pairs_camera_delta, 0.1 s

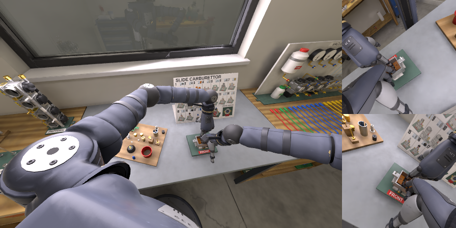R 191 196 602, -4 88 47, -16 -47 86, 72, tips 15 -12 123, 15 106 124, 6 44 74, -10 40 66, -21 40 59. L 169 96 695, -13 46 88, -11 -89 45, 72, tips 15 12 123, 15 -106 124, 6 -44 75, -9 -40 66, -21 -39 59. Base. Head 32 48. Camera 629, 0 -67 -74

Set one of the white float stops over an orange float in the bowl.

R: position x=-1 y=-1 z=+1 rotation rx=+0.5 ry=+0.0 rz=+0.0 grip=-1 thumb thumb_x=+0 thumb_y=+0 thumb_z=+0 index index_x=+0 index_y=+0 index_z=+0 middle middle_x=+0 middle_y=+0 middle_z=+0 ring ring_x=+0 ring_y=+0 ring_z=-1 little little_x=+0 little_y=+0 little_z=+0 | L: position x=+0 y=+0 z=+0 grip=-1 thumb thumb_x=+0 thumb_y=-1 thumb_z=+0 index index_x=+0 index_y=+0 index_z=+0 middle middle_x=+0 middle_y=+0 middle_z=+0 ring ring_x=+0 ring_y=+0 ring_z=-1 little little_x=+0 little_y=+0 little_z=+0
